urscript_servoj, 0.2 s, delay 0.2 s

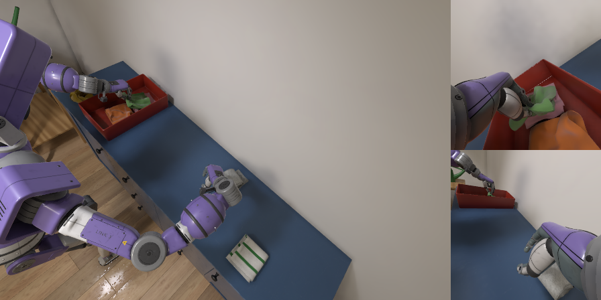R joints 73 67 -35 72 112 -80 -43, 504 -387 143, -15 28 -95, 73 68 9, 17, tips 15 24 124, 15 70 126, 6 43 74, -10 40 66. L joints 86 64 -75 115 25 -56 68, 566 241 86, 26 0 -97, -97 0 -26, 0, tips 13 -36 125, 24 -46 124, 7 -50 126, -10 -43 56. Torso joints 420. Base. Camera 180 -614 1000, 49 26 -83, 67 -73 16
servoj([1.2748, 1.1716, -0.6059, 1.2564, 1.9628, -1.3921, -0.7457]) # right
rq_move(209) # right
set_thumb([0.015, 0.024, 0.124]) # right
set_index([0.015, 0.070, 0.126]) # right
set_middle([0.006, 0.043, 0.074]) # right
set_ring([-0.010, 0.040, 0.066]) # right
servoj([1.5050, 1.1114, -1.3098, 2.0108, 0.4365, -0.9741, 1.1917]) # left
rq_move(255) # left
set_thumb([0.013, -0.036, 0.125]) # left
set_index([0.024, -0.046, 0.124]) # left
set_middle([0.007, -0.050, 0.126]) # left
set_ring([-0.010, -0.043, 0.056]) # left
set_torso([0.420])
set_base([0.000, 0.000, 0.0000])

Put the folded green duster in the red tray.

rq_move(210) # right
set_index([0.015, 0.070, 0.125]) # right
servoj([1.4699, 1.1144, -1.3155, 2.0139, 0.4054, -0.9638, 1.2118]) # left
set_thumb([0.019, -0.068, 0.111]) # left
set_index([0.019, -0.034, 0.118]) # left
set_middle([0.004, -0.036, 0.117]) # left
set_base([0.000, 0.000, -0.0001])
